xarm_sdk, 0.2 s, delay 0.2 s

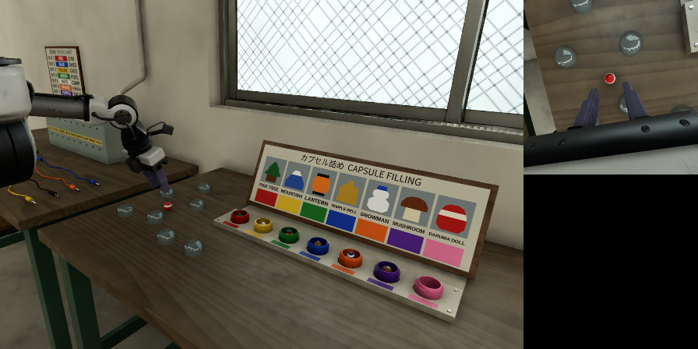R 647 215 81, 37 0 -93, 2 -100 0, 37. Base. Camera 137 -526 416, 75 58 -33, 62 -79 2
arm.set_servo_cartesian([646.6, 214.6, 80.7, 179.8, -21.9, 1.1])
arm.set_gripper_position(286)
base.move(0.0, 0.0, 0.0)

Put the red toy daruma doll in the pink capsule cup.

arm.set_servo_cartesian([646.3, 218.4, 68.0, 180.3, -22.9, 0.8])
base.move(-0.2, 0.2, 0.0)
